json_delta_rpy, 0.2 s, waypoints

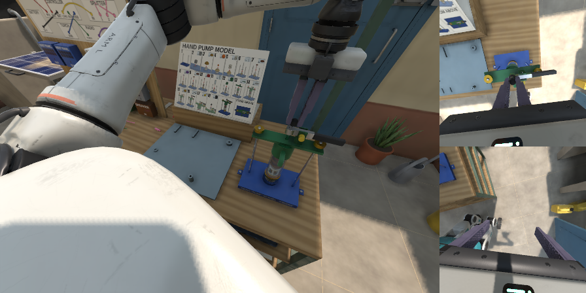R 337 -381 367, 0 0 -100, 0 -100 0, 128. L 509 153 308, 0 0 -100, 38 -92 0, 17. Base. Head 45 46. Camera 127 57 551, 50 49 -71, 70 -71 0

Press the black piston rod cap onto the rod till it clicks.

{"right": {"position": {"x": 0.1, "y": 0.2, "z": 0.3}}, "left": {"position": {"x": 0.9, "y": 0.7, "z": -9.4}, "grip": 0.00}, "base": {"forward": -0.2, "left": 0.1, "turn_left": 0.0}}
